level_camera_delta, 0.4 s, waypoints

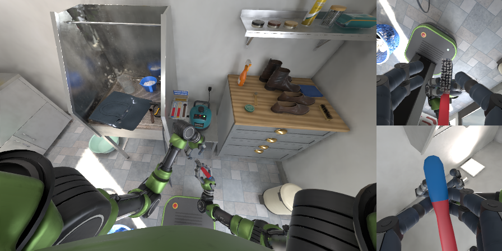R 76 743 224, -38 -64 66, -85 -3 -52, 13, tips 0 -14 144, 12 17 146, -12 15 146. L 39 694 280, -4 97 -22, 93 12 34, 44, tips 0 31 146, 12 -30 147, -12 -30 147. Base. Head 5 55. Camera 1655, 0 82 57, 100 0 0

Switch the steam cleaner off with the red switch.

R479497510501499496487t500517493i500483494m500484493 L500500500500500500499t500500500i500500500m500500500 B500500500 E500500
